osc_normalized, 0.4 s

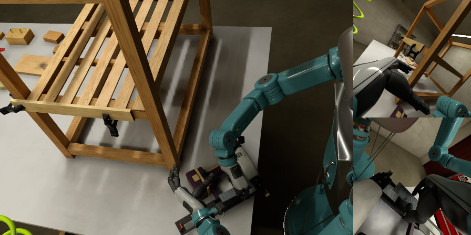R 441 119 73, 11 10 -99, -64 77 1, 16, tips 17 25 107, 17 67 108, 6 45 62. L 565 173 289, 0 -98 -20, -99 2 -10, 96, tips 15 12 123, 21 -106 124, 4 -106 125. Camera 357 616 1210, 27 -55 -79, -96 -23 -16

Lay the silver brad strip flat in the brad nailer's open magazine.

[-0.001, 0.011, -0.019, -0.006, -0.001, 0.030, 0.98, 0.000, 0.000, 0.000, 0.000, 0.000, 0.000, 0.000, 0.000, 0.000, 0.000, 0.000, 0.000, 0.000, 0.000, 0.000, -1.00, 0.000, 0.000, 0.000, 0.000, 0.000, 0.000, 0.000, 0.000, 0.000]
